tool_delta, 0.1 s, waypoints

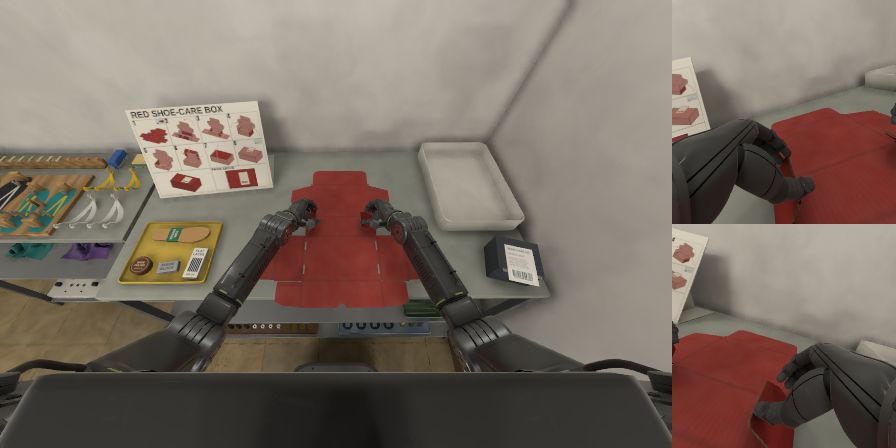R 104 649 471, -47 85 23, 11 -21 97, 33, tips 23 15 105, 18 61 105, 3 61 105, -11 61 102, -23 63 92. L -71 646 471, 47 85 25, 11 22 -97, 34, tips 25 -15 105, 18 -62 106, 3 -61 105, -10 -61 102, -23 -63 92. Base. Head 0 56. Camera 713, 0 83 56, 100 0 0

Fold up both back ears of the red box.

R494494529499492503499t492501500i500500500m500500500r500501500l500500500 L493507530501492497498t489498500i499501500m500500500r500500500l500500500 B500500500 E501500
